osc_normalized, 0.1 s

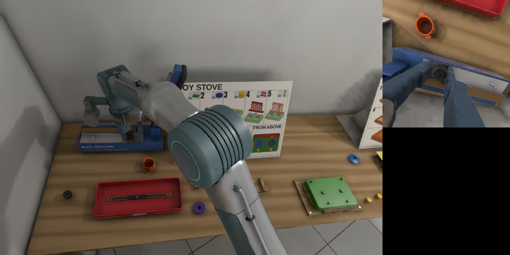R 697 -14 81, 0 0 -100, 59 81 1, 31. Base. Camera 219 172 752, 43 -46 -78, -65 -76 9

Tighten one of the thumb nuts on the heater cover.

[0.000, 0.003, 0.001, 0.001, 0.000, 0.031, 0.12, 0.000, 0.000, 0.000]
